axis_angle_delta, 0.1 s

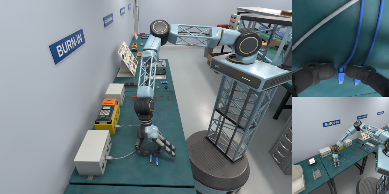R 733 113 9, 5 37 -93, -84 51 16, 15, tips 0 -20 158, 30 125 157, 0 18 160, -30 125 157. Base. Camera 990 620 756, -35 -76 -55, -90 43 -2

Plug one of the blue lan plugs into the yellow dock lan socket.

position: 0.0 0.2 -0.2; gripper: 1.5; thumb: 0.0 0.0 0.0; index: 0.0 0.0 0.0; middle: 0.0 0.0 0.0; ring: 0.0 0.0 0.0
base: 0.0 0.0 0.0
